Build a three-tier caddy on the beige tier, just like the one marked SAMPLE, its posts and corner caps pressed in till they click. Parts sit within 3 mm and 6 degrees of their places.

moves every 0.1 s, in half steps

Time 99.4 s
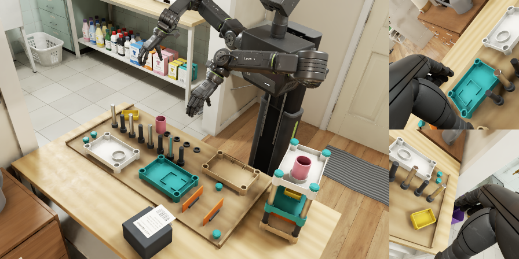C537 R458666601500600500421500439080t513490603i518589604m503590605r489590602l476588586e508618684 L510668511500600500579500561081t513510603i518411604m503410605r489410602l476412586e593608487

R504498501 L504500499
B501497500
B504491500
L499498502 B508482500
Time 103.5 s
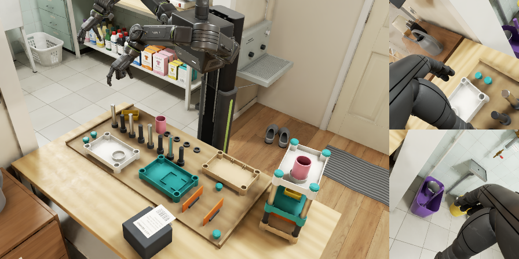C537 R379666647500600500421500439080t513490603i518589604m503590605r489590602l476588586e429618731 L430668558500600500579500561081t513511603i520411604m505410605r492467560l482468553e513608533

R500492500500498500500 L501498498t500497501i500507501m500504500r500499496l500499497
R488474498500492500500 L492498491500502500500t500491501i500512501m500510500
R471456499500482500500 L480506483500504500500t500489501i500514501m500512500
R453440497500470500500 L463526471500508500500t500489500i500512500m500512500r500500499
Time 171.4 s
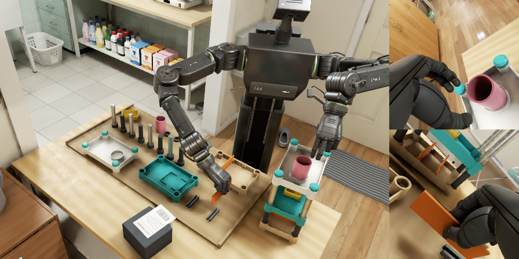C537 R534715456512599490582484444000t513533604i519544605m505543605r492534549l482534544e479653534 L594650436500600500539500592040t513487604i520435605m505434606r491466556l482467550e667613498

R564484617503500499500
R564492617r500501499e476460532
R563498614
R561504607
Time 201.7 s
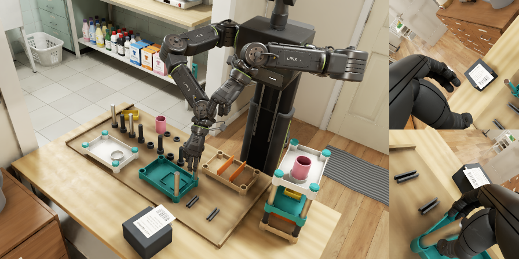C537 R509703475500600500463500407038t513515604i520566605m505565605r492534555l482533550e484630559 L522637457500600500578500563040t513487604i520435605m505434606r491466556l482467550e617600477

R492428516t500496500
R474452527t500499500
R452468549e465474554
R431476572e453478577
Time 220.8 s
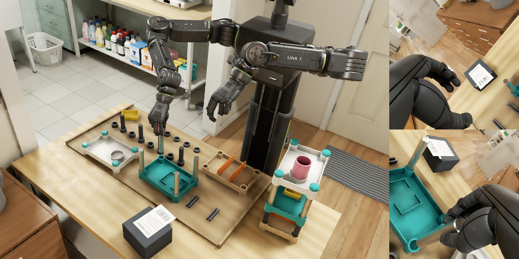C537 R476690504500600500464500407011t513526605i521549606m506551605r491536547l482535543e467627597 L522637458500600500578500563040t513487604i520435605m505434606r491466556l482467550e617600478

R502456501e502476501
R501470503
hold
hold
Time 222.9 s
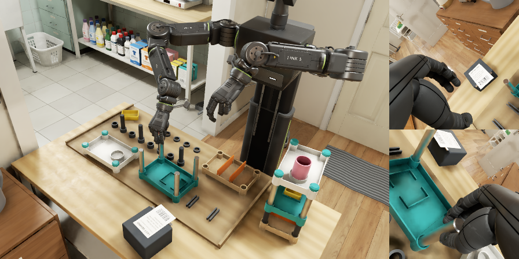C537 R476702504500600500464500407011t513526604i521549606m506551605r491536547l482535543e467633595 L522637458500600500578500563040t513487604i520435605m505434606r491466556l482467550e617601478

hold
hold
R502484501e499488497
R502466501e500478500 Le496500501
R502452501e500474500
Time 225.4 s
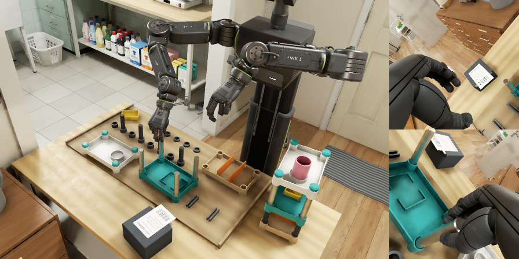C537 R476699504499600499464499407011t513526605i521549606m505551605r491536547l482535543e467631596 L522637458500600500578500563040t513487604i520435605m505434606r491466556l482467550e617601477

R502514501
R502514501
R504510501
hold
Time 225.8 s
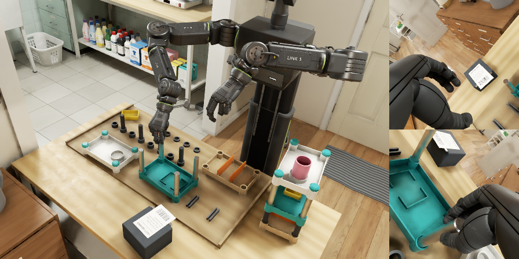C537 R476702504499600499464499407011t513526605i521549606m505551605r491536547l482535543e467633596 L522637458500600500578500563040t513487604i520435605m505434606r491466556l482467550e617601477

hold
hold
R501508503t500507498i499496499m500497499
R499518502500498500500t500501500i500499500m500499500
R499532502t500499500i500501500m500501500
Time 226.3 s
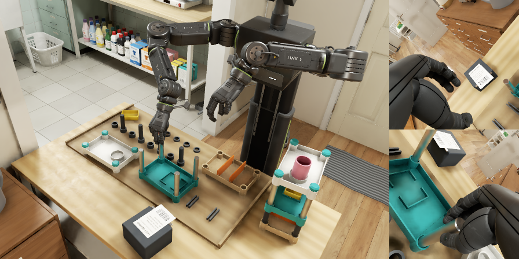C537 R476703504499600499464499407012t513526605i521549606m505551605r491536547l482535543e467633595 L522637458500600500578500563040t513487604i520435605m505434606r491466556l482467550e617601477

R498546499t500498500i500502500m500502500
R499546496501500498500t500498500i500503500m500503500
R500542494t500498500i500503500m500503500
R501534496t500493500i500510500m500508500r500498502l500498502
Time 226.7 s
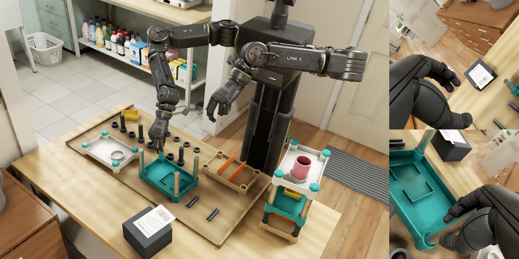C537 R475711503500600499465500406017t513523605i521552606m505554605r491536547l482535543e467637593 L522637457500600500578500563040t513487604i520435605m505434606r491466556l482467550e616601477

R503530499t500488500i499514499m500513500r500499502l500499502
R502528501t500488499i499514499m500513500r500498505l500498505e504514487
R500528500t500492500r500500504l500500503e504512487
R501528503r500500503e504510489
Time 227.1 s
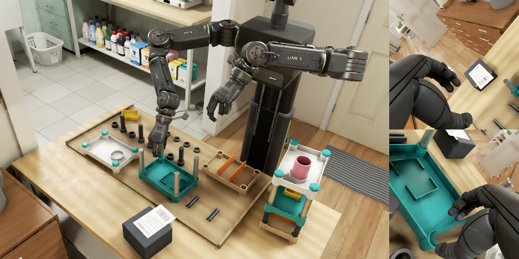C537 R475715502500600499464499407044t513511604i520567605m505568605r491534552l481533547e468639592 L522637458500600500578500563040t513487604i520435605m505434606r491466556l482467550e617601477

R503532503502500501500t500499500m501501500r500500502l501500501
Rl501500501
Rr500500502l500500501
Rl500500501
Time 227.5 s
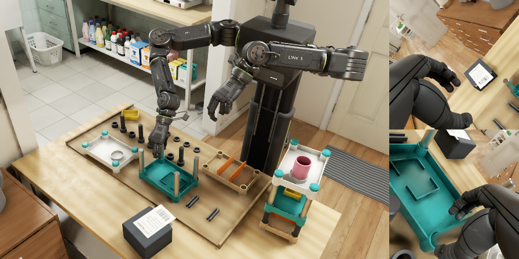C537 R476715502500600499465499406046t512510604i520569605m506569605r491534554l482534548e468639591 L523637458500600500578501563040t513487604i520435605m505434606r491466556l482467550e616601477

Rl500500501
hold
R500526506t500502500i500498500m500498500r500499501l501499501
R500510506t500505500
R500486506t500502500
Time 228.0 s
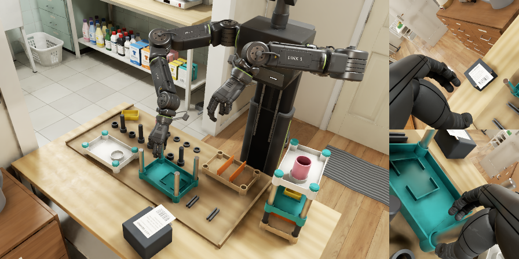C537 R476715502500600499465499406042t513513604i520567605m506567605r491534555l482533550e468639591 L523637458500600500578500563040t513487604i520435605m505434606r491466556l482467550e616601477

R499452504t500504500i500498500m500498500
R501416503t500499500i500500501m500499500
R503398505
R506402506e498450512
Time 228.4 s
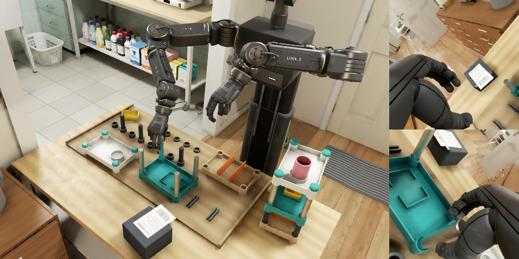C537 R475702503500600499464499407041t512513604i520567606m506566605r491534556l482532550e467634594 L522637458500600500578500563040t513487604i520435605m505434606r491466556l482467550e617601477

R511428504i500500499
R521456501
R540488501
R564510503
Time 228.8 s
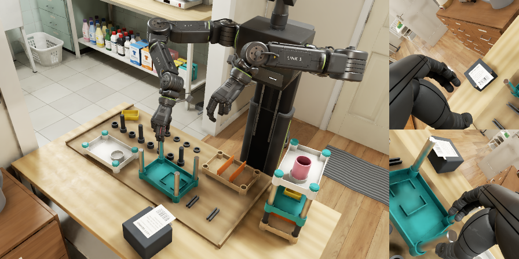C537 R480695503500600500464500407041t512512604i520567605m506566605r491534556l482532550e467629595 L522637457500600500578500563040t513487604i520435605m505434606r491466556l482467550e616601477

R583530505
R589540505500502500500
R575540504
R552534503e508518471
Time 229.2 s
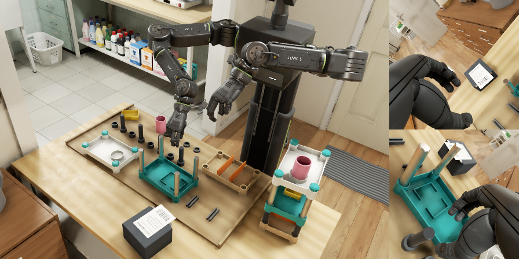C537 R494702503500600500464500407041t512512604i520567605m506566605r491534556l482532550e468633590 L522637458500600500578500563040t513487604i520435605m505434606r491466556l482467550e617601477

R529522501
hold
hold
R501500503
hold
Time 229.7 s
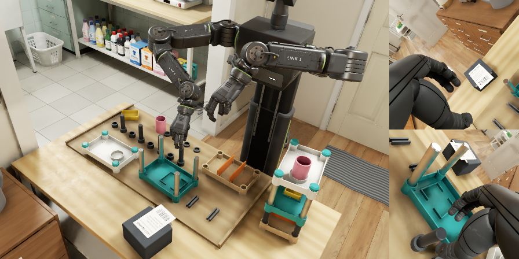C537 R496704503500600500464500407041t512512604i520567605m506566605r491534556l482532550e469634588 L522637458500600500578500563040t513487604i520435605m505434606r491466556l482467550e616601477

hold
hold
hold
R499500502
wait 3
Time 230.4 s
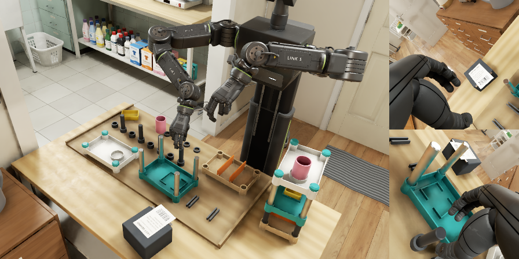C537 R495704503500600500464500407041t512512604i520567605m506566605r491534556l482532550e469634588 L522637458500600500578500563040t513487604i520435605m505434606r491466556l482467550e616601477

R503514503t500503500i500498500m500497500
R503528503t500505500i500495500m500495500
R503542503m500495500
R501546503t500504500i500496500m500495500
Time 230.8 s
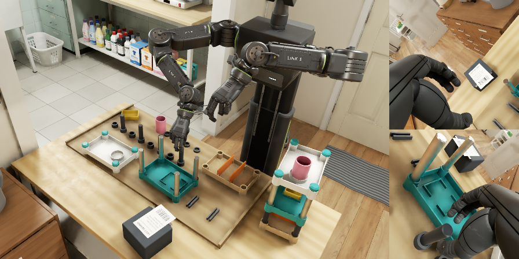C537 R496709504500600500464500407032t513517604i520562605m506561605r491534556l482532550e469637587 L522637458500600500578500563040t513487604i520435605m505434606r491466556l482467550e616601477

R501542503t500504500i500496500m500495500
R501532503t500504500i500496500m500495500
R501518503t500504500i500496500m500495500
Rt500504500i500496500m500495500
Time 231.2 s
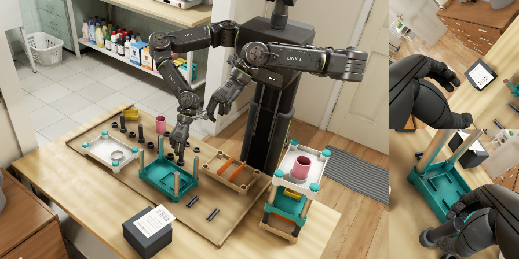C537 R496715504500600500464500407023t513521605i520558605m506555605r491534556l482532550e469641587 L522637458500600500578500563040t513487604i520435605m505434606r491466556l482467550e616601477

Rt500504500i500496500m500495500
Rt500504500i500496500m500495500
R502498501t500504500i500496500m500495500
Ri500496500m500499500
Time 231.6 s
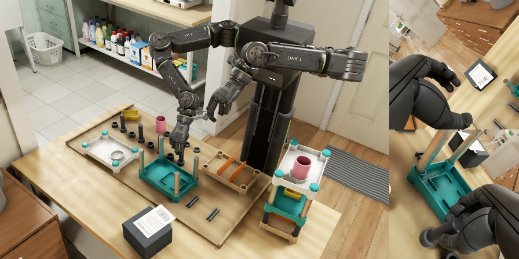C537 R496715504500600500464500407015t513524605i520553605m506551606r491534556l482532550e469641587 L522637458500600500578500563040t513487604i520435605m505434606r491466556l482467550e616601477

Rt500500499i500496501
R502496501i500496500
R501480503t500506499i500500499m500496499
R504462501t501512498i499499499m499494498r500500498l500501499e498476499
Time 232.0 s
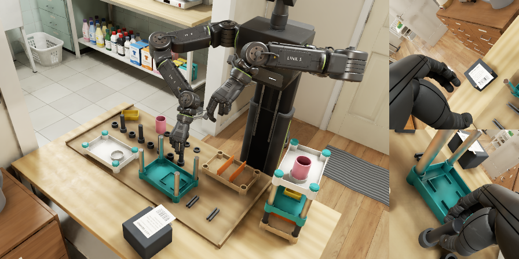C537 R495713504500600500464500407014t513524604i520551605m506550606r491534555l482532550e469641587 L522637457500600500578500563040t513487604i520435605m505434606r491466556l482467550e616601477

R508454501500498500500i499499499l501500498e499470496
R520454498500496500500i499496499r500500497l501500498
R545456492502490501500t500508498l501500498
R573456484500486500500r500500498l500500498
